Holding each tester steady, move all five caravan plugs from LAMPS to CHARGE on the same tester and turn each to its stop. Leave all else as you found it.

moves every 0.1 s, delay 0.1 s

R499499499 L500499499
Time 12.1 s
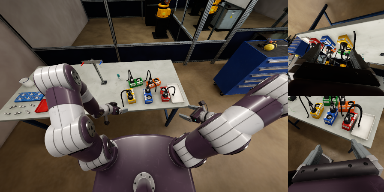C555 R573656327456567560578495562094e586551283 L456666337539577551413513547094e437553299

R500501499 L500501499
R500506499e500507500 L499506499e500507500
R500512500e499513500 L499513499e500513499
R499517500e499518500 L500518499e500519499
R499522499e502523501 L500522500e499523502
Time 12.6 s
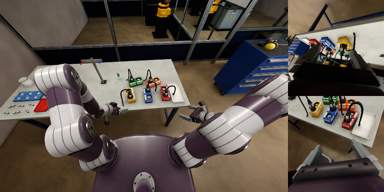C555 R573657327456567560578495562094e586551284 L456666337539577551413513547094e437553300

R500526499e504526502 L499526500e498526504
R500525499e502525501 L499525500e499525503
R499523499e500523500 L500523499e500523501
R499521499e499522500 L500521499e500522499
R499520499e499521500 L499520499e500521498
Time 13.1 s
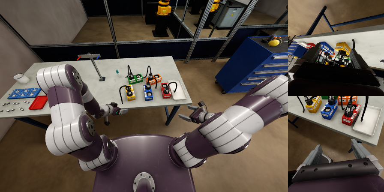C555 R573658327456567560578495562094e587552284 L456667337539577551413513547094e436554301

R500521499e500522500 L499521499e500522500
R500521499e500522500 L500521499e500522500
R499521500e500522500 L500521500e500522500
R499521500e500521500 L500521500e500522500
R500521499e500522500 L499521499e500522500
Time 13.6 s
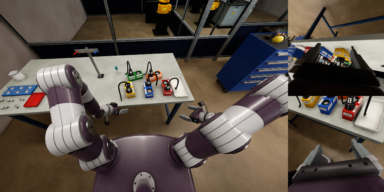C555 R573658327456567560578495562094e587552284 L456667337539577551413513547094e436554301

R500520499e499521499 L499521499e500521499
R499518499e498520499 L500519499e501520498
R499515499e496516498 L500515499e502516496
R500509499e496511498 L499509499e501510496
hold
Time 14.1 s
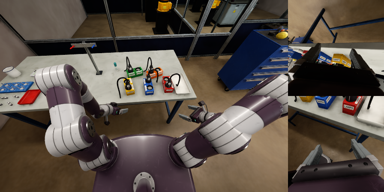C555 R573656326456567560578495562094e585551283 L456666337539577551413513547094e437553299

hold
hold
hold
hold
R496500501499497497500 L502497503503504502500
R493501502498493495500 L505494506507509504500
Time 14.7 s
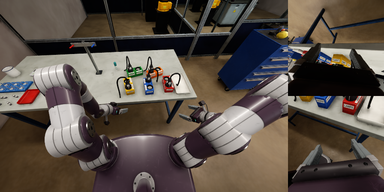C555 R573656327456567560578495563094e585550284 L456666337539577551413512548094e437553299

R490501504498489492500 L507491509511513506500
R488501505497487490500 L508489512513516507500
R486501506496485488500 L509488514515519508500
R486502506496484487500 L511487515517521509500
R486502507497483486500 L512486515518522510500
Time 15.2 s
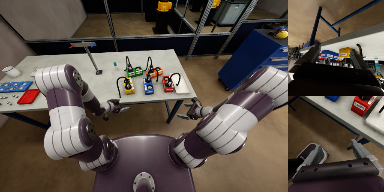C555 R567657330457578545559487579094e575547289 L460660344545570556431488571094e439552298

R486501507497483486500 L512485515518521510500
R486501507498483486500 L512485514517521510500
R486501507498483486500 L512486513517521510500
R487500508499483485500 L512486514518521510500
R488500508500484486500 L512486513517519509500
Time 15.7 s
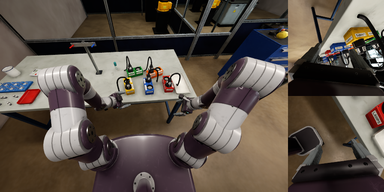C555 R559659334468590529526480594094e563543293 L467653352555561557469452582094e441552298

R492500505500490492500 L508491507511512506500
hold
hold
hold
hold
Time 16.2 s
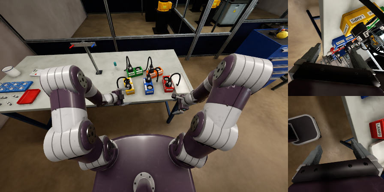C555 R556659336474593525513478597094e560543294 L470650355559558556485440578094e442552298

R499499500500499499500 L500498500501501500482
R495500503501493494500 L505494505507509504500
R490500507502487488500 L510489510514516509500
R487500509502484485500 L513486513518520510500
R486500509502483485500 L513486513518521510500
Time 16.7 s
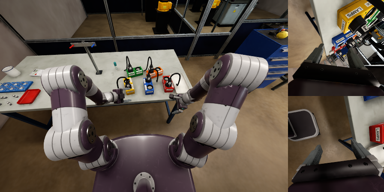C555 R553659339483596523497476597094e554542296 L473647358563556554502429570076e443553298

R487500510503483485500 L513486513518520511500
R488499510504484486500 L512486513518519511500
R489498509504485488500 L511488511516517509500
R489498508504487490500 L510490509514515507500
R489498508504488490500e488515477 L510491508513514507500e503502504
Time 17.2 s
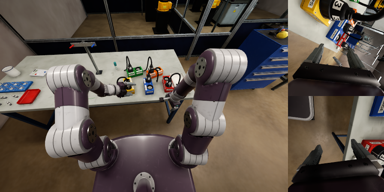C555 R547660344500596527463475589094e546541301 L479641365571553547538415538076e445553301

R488498511505487488500 L512491509515516509500
R487499509505485486500e481506501 L515490508518518510500
R486499512506483485500e481504505 L518487511519519510500
R485499514508483487500e482506504 L520490510519520511500
R485498513509483489500e484506503 L520491509519520511500
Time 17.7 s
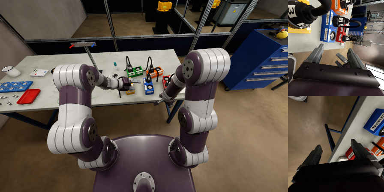C555 R540659350512591539435478572094e537543301 L487635371576552539559419495076e449554302

R485497512510483489500e485506504 L521492509519519511500
R484497512510483489500 L521495510519519510500
R484498513511483490500 L519497511518520510500
R483498513511482491500 L517500514518520510500
R483497513511482492500 L514502517519520509500
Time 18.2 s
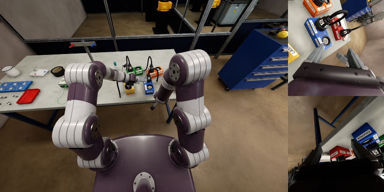C555 R532658357514579559412483544094e529546305 L498633377577557529562442447076e453557308

R483497512512482492500 L510506520519521509500
R483497512513483492500 L507509523519521508500
R482498512512483493500 L503513527518521507500
R482498512512483494500 L500514529518520507500
R483498510511484494500 L497514528517519506500
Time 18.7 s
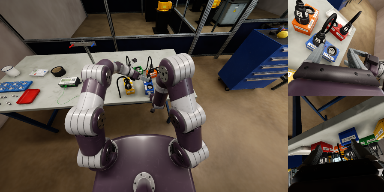C555 R523656364504564576401491513094e525551309 L502637389578560518542472414076e455567319

R485497508510485495500 L496514526515518505500
R488498506508488497500 L496512521512514504500
R492499505506491498500 L496509516509510503500
R496499502504495499500 L497504508505505501500
L499501502502501500500
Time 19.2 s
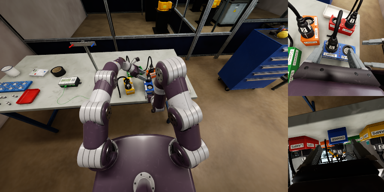C555 R515656368489551585401500487094e523558315 L500645402576564510513499401076e455585331

hold
hold
hold
hold
hold
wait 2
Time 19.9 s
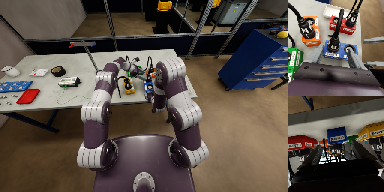C555 R515656369488550586401500487094e523558315 L500645402576564510513500401076e455585331

R500498499 L500498498
R500497499
Re503498490 L500498498
Re503499491
hold
hold
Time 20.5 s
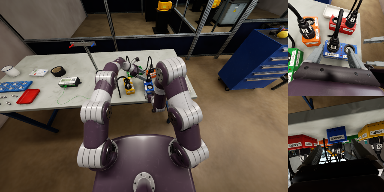C555 R515655369488550586401500487094e523558315 L500644402576564510513500401076e455585331

R499503505 L505504501
R497507512 L510508504
R496511518 L514512506501499499500
R495512521 L516514506
R496512520 L516513504
R497510517500500499500 L514511503
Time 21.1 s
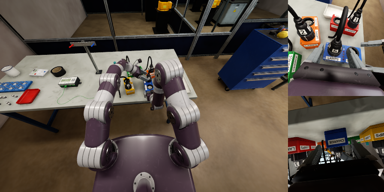C555 R513661377488550586401500487094e523564320 L506650405576564511514500401076e459592333

R498507512 L511508501
R499504508 L508505499
hold
R500499500
hold
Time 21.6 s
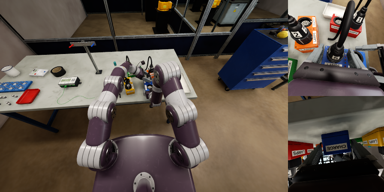C555 R513664383489550586401501487094e523567322 L510654406576564511514501401076e460595334

R500499499500500500460 L500499499500500500460
R500499499500500500460 L500499499500500500460
R500499499500500500460 L500499499500500500460
R501500500501500500490 L499500498500500500490
R501500500501500500490 L499500498500500500490
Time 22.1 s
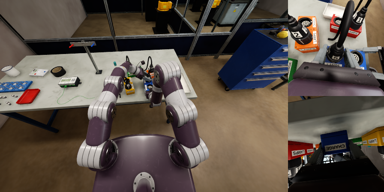C555 R512664383488550586401500486075e523567322 L510654406576563511514500401054e460595334

R501500500500500500490 L500500498500500500490
hold
hold
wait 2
L500499499500492500500
L500498500500482500500
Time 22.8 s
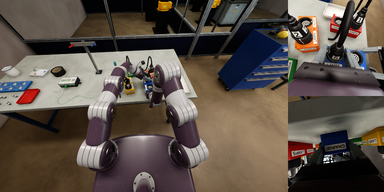C555 R512664383488550586401500486075e523567322 L510654406576563512515500401054e461595334

L500498501500473500500
R501500500500502499500 L500497502500469500500
L500497501500468500500
R500500499 L499497501500469500500
L497498500499472500500
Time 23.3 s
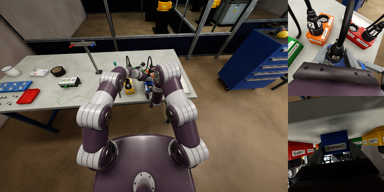C555 R513663383488550586401500487075e523567323 L510653408559563551565501424054e465578321

L497498500499477500500
L498499499499487500500
R500500499
L499499498499499500500
hold
hold
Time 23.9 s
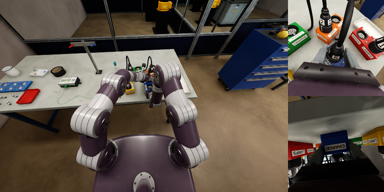C555 R512663383488550586401500487075e523567322 L509653408546563562580501440054e468577316

hold
L499499498499498500500
hold
hold
R500500499499500499519 L499499498499500500522
hold
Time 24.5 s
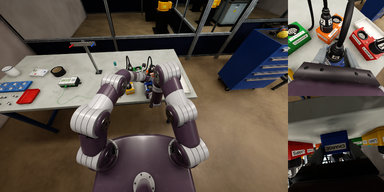C555 R512664383488550586401500486084e523567322 L509653408546563563581501441054e469577316

hold
R500498500500500500500
hold
R500499499 L500500498
R500498497 L499499497500500500500
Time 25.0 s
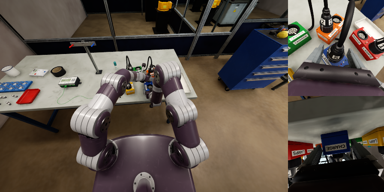C555 R513664383488550586401500486094e523567322 L509653408546563562581500441076e469576316

R502492487 L494491490
R503484477 L487482482
R503480475499497500500 L482476480499502501500
R503479481497494499482 L481477483498504502460
R503479495495491499500 L482482490497506504460
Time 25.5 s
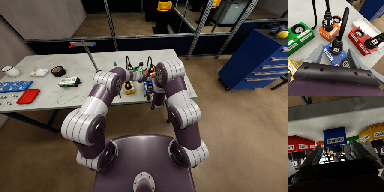C555 R514656374485552584402501482077e526558317 L503644401547564561579501439064e464566310

R503480508495488499500 L483486497496507505460
R503480521494486499500 L486491505495509505464
R503479531494486499500 L488496512494509505500
R503482536495485498500 L493503519494509506500
R503486537495485498500 L498509523494509506500
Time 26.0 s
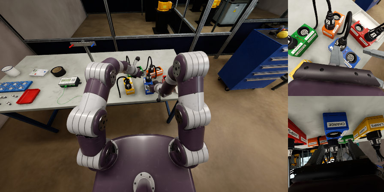C555 R515646386467560573409500458076e539550312 L496641405548574547568501427000e461563318

R504491532496488498500 L501513521495508504500
R504494525497491498500 L503512514497506503500
R502496513 L502506506499504502500
hold
L500499498
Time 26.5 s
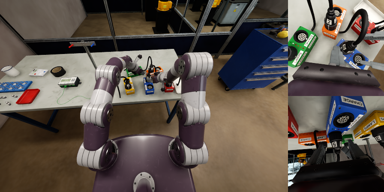C555 R516643397459565564416500446076e543553315 L497646411548579537561500421000e461573325

hold
R500499500500499500500
hold
L499499500
R499499498 L499499500
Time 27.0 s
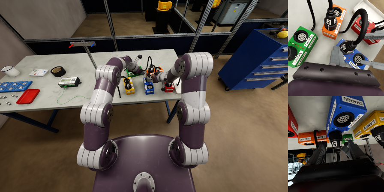C555 R517643397459565564416500446076e543553315 L497646411549579537561500421000e461573326

hold
hold
hold
R497503504 L502507500
R494507510500498500500 L504514502501499499500
R492510514500497500500 L506519504
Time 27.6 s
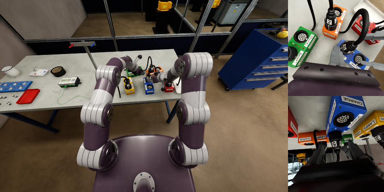C555 R515644399458564564416500445076e542555318 L497648412549579538561500421000e462575327

R492510516501497500500 L506520504
R492511514501498500500 L504516503
R492510511 L503511501
R493507508 L502511499
R495505504 L501512499
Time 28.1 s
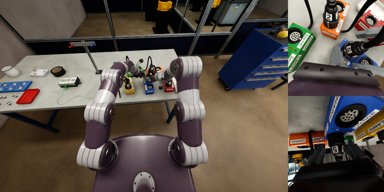C555 R511650406456564563418500442076e541563323 L500657414549578538562500421000e463582330

R498502501 L500509499
hold
hold
R500500501500500500460
R500499500500500500460
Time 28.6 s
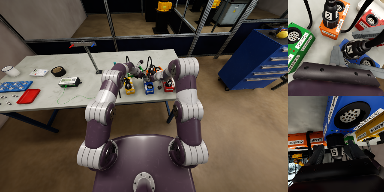C555 R510651408456564563418500442076e540564325 L500658415549578539562501421000e463583331

R500499500500500500460
R500499500500500500460
R500499500500500500490
R500499500500500500490
R500499500500500500490
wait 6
R500500501
hold
hold
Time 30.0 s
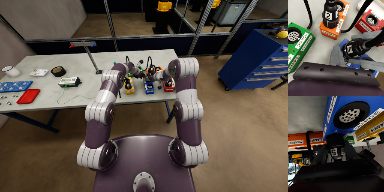C555 R510651408456564563418500442054e540564325 L500658415549578539562501421000e463583331

L500512498
R500500501500499500500 L500514498
R500500501500494500500
R499500501500487501500
R499499500500483501500
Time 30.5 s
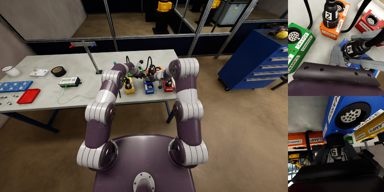C555 R510651408450564558424500434054e542565327 L500658416550577540562501421000e463583331

R498499500500481501500
R498499500500482501500
R499500500500484501500
R499500500500491501500
R499500500500497501512
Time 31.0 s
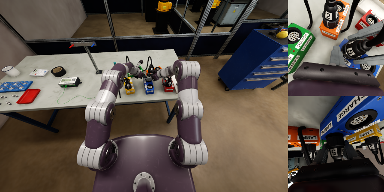C555 R510651408436565542446501416054e547571330 L500658415550577540562501421000e463583331

hold
hold
hold
R500500501500502501500
R500500502500511500500
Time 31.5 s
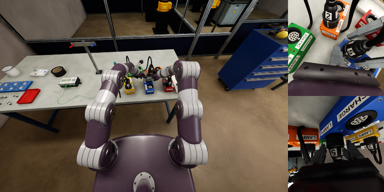C555 R510651408435564542446500416066e547571331 L500658416550577540562501421000e463583331

R500500502500520500500
R501500501500524500500
R501500501500523499460
R501501501500515499460
R501501500500506499460
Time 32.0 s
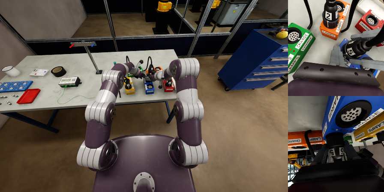C555 R510650409454563562419500441054e541564326 L500658416550577540562501421000e463583331

R501501500499501499490
R501501500500498499490
R500500500500493499490
R500500500500488500500
R499500500500485500500
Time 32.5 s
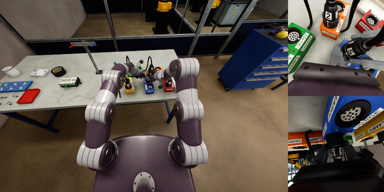C555 R510650408450564558424500435054e542565327 L500658415550577540562501421000e463583331

R499500500500485500500
R499499499500484500500
R499497499500484500500
R499496499500486500500
R499496499500488500500
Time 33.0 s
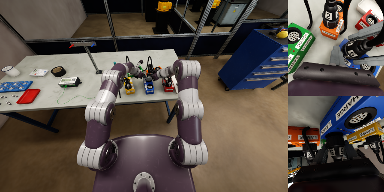C555 R510650408436564542446500416054e547570330 L500658415550577540562501421000e463583331

R499495499500490501500
R499495499500492501500
R500495500500499501500
R500499501500505500500
R500500501500505500500
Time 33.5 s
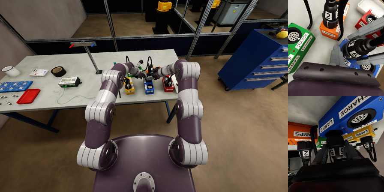C555 R510649408433564537451500413054e548572331 L500658416550577540562501421000e463583331

hold
hold
R499499500
hold
R500497500500498500500
R500492500500495500500
